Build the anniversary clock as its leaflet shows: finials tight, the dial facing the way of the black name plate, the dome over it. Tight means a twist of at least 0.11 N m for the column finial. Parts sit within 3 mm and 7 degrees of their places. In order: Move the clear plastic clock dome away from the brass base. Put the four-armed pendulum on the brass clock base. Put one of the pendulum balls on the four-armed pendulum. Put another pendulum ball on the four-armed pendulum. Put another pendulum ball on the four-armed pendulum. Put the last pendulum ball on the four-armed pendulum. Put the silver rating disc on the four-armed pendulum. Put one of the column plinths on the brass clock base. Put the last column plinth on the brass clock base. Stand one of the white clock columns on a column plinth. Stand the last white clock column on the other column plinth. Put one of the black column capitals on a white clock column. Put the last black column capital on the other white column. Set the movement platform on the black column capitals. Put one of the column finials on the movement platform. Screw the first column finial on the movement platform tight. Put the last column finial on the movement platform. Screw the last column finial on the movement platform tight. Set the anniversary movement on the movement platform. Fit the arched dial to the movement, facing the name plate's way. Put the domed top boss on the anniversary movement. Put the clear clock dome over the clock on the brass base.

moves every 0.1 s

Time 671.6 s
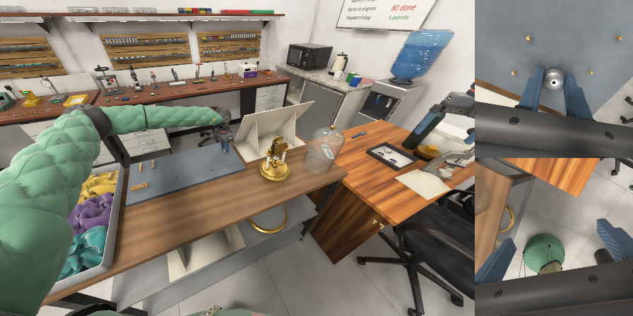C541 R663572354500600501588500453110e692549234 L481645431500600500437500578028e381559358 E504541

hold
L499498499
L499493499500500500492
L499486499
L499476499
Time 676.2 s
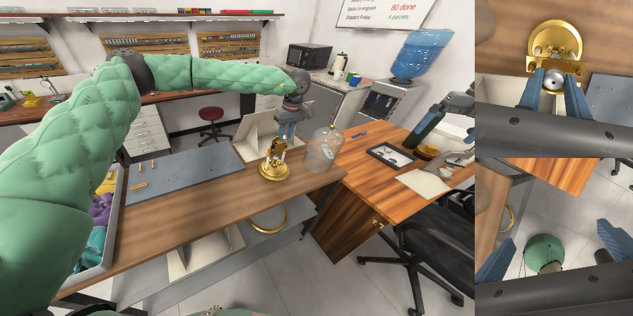C541 R662572354500600501588500453110e691549235 L549595389500600500404500472028e424526367 E504541

L494500502
L491502505
L491503505
L494503503
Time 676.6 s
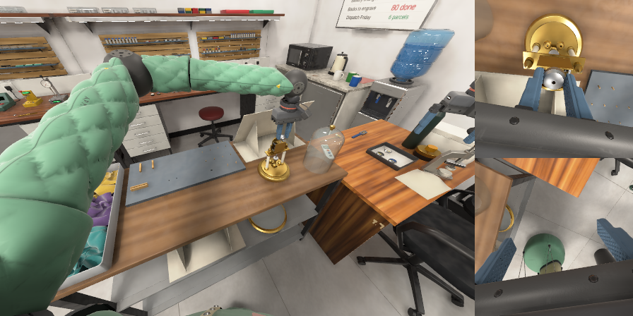C541 R662572354500600501588500453110e691549235 L547596391500600500404500472028e422527367 E504541

L497503501
L499503499
L499503498
L499504499
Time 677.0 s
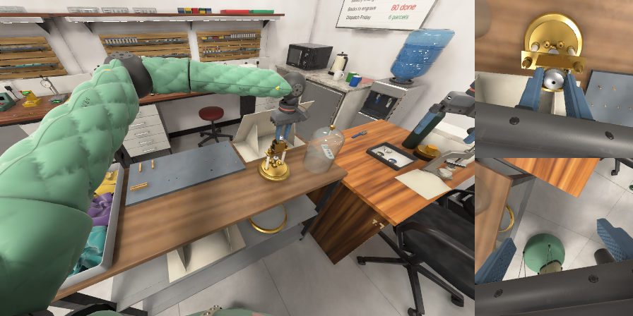C541 R662572354500600501588500453110e691549235 L546598392500600500404500472028e422528367 E504541

L498504499
L498505499
L499504499e509505502
L499503499e510504502
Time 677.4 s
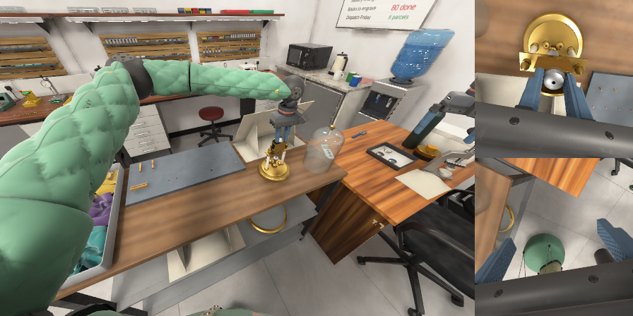C541 R662572354500600501588500453110e692549235 L546601392500600500404500472028e422529367 E504541

Le507502501
hold
hold
hold
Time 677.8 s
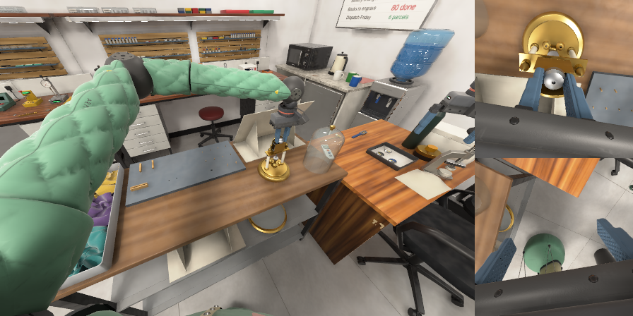C541 R662572354500600501588500453110e691549235 L546601392500600500404500472028e422528367 E504541

L499498499500500500515
L499499499500500500512
hold
hold
